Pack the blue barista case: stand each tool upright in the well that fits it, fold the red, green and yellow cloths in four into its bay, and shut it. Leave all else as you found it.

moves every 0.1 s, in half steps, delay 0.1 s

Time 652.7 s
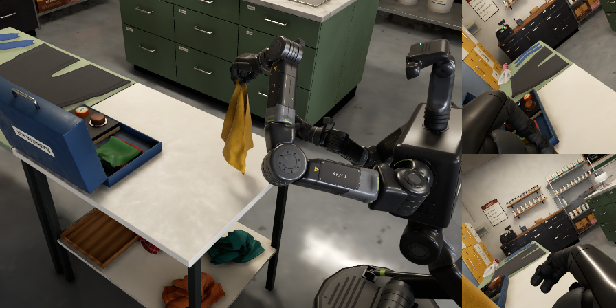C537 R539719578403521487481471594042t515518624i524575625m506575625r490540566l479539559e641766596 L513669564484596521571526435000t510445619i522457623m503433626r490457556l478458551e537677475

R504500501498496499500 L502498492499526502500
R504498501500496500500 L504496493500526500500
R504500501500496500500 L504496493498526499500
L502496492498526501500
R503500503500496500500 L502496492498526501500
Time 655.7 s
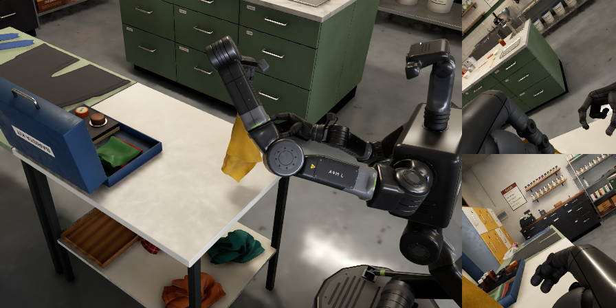C537 R540722579407521470465474590042t515518624i524575625m506575625r490540566l479539559e648766603 L515668553509598519461521410000t511445619i522457623m503433626r490457556l478458551e537678484

hold
hold
hold
hold
hold
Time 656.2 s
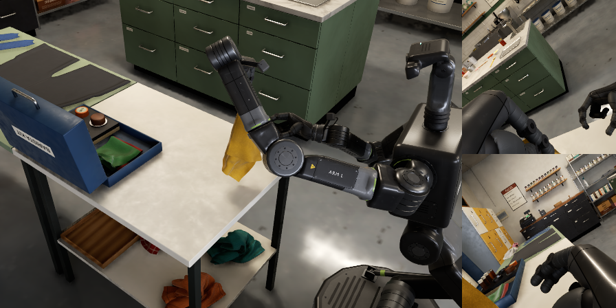C537 R540722579407521470465474590042t515518624i524575625m506575625r490540566l479539559e648766603 L515668553509598519461521410000t511445619i522457623m503433626r490457556l478458551e537678484

hold
hold
hold
hold
hold
hold
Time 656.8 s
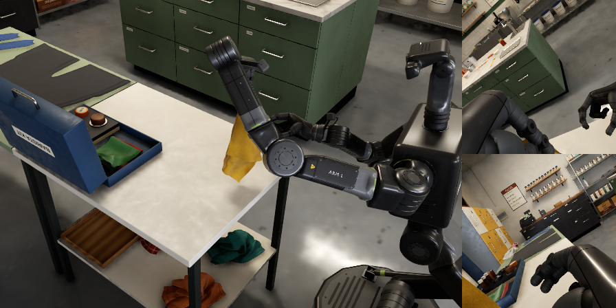C537 R540722579407521470465474590042t515518624i524575625m506575625r490540566l479539559e648766603 L515668553509598519461521410000t511445619i522457623m503433626r490457556l478458551e537678484

hold
hold
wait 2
R494498498498496501500t500504500i500495500m500496500
R485500496494492500500t500505500
R473500492491488502500t500501500i500499500m500500501
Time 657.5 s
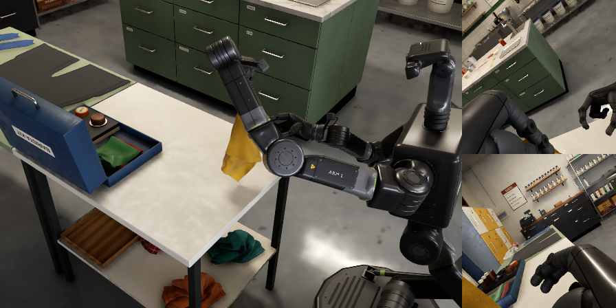C537 R540722579407520469464475590040t515519624i524574626m506574625r490540566l479539559e648766604 L515668553509598519461521410000t511445619i522457623m503433626r490457556l478458551e537678484

R466500488491486502500t500506499i500497499m500497499r500500499
R462502487489484501500t500502500i500499500m500498500r499500500
R464502489489484501500t500504499i500497499m500497499r500500499
R468502489493488502500t500510498i500495499m500495499r500500497l500500498
R472502488498494501500t500499500i500501500m500500501r500500501l500499500
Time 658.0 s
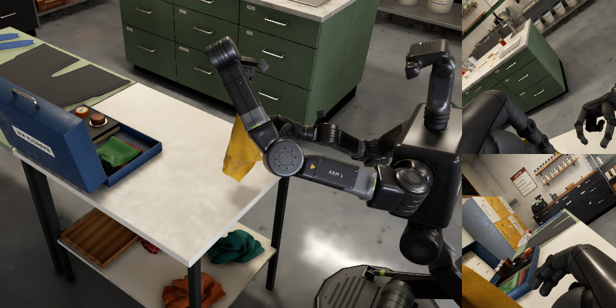C537 R531723576412516456453482587030t515524624i524570625m506570625r490540566l479539559e644763604 L515668553509598519461521410000t511445619i522457623m503433626r490457556l478458551e537678484

R475502485m500502501r500500501l500500501e477494493
R477502485i500503501
R477502487
R479500488
R482500489
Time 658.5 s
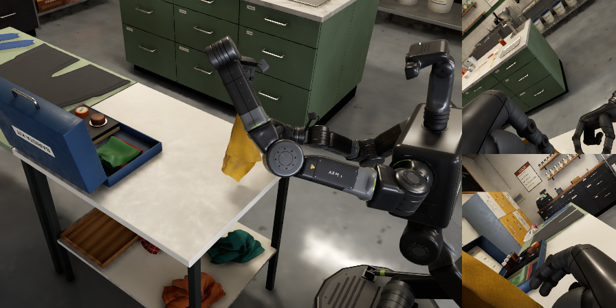C537 R524724572413516453451483585032t515524624i524570625m506571625r490540566l478539560e638762602 L515668553509598519461521410000t511445619i522457623m503433626r490457556l478458551e537678484

R488500492
hold
R500498500
hold
hold
R502498501t500504500i500495500m500495500
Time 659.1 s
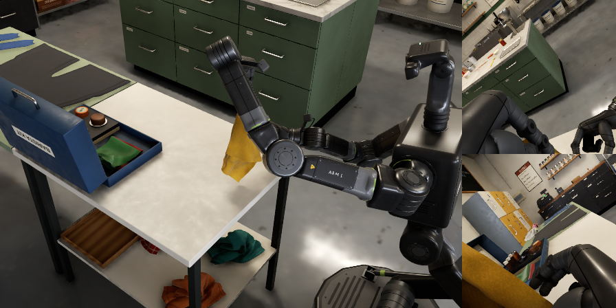C537 R520724570413515453451483586032t515524624i524570625m506571625r490540566l478539560e636762600 L515668553509598519461521410000t511445619i522457623m503433626r490457556l478458551e537678484

R500498500
Rt500504500i500495500m500495500
Rt500503500i500495500m500495500
R502498499t499503500i500495500m500495500
Rt499503500i500495500m500494500
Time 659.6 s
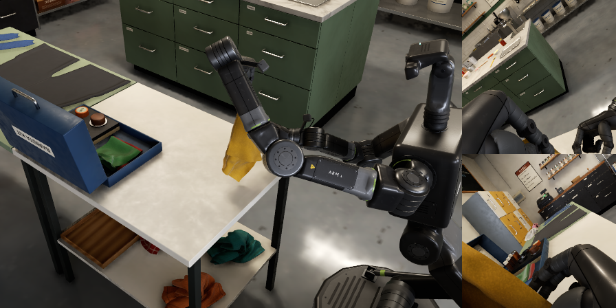C537 R520724570413516453451483586020t516528624i524563626m506563626r490540566l478539560e636762599 L515668553509598519461521410000t511445619i522457623m503433626r490457556l478458551e537678484

Rt500503500i500494500m500494500
Rt500503501i500494500m500494500
Rt500504501i500494500m500494500
Rt500505500i500494500m500494500
Rt500507500
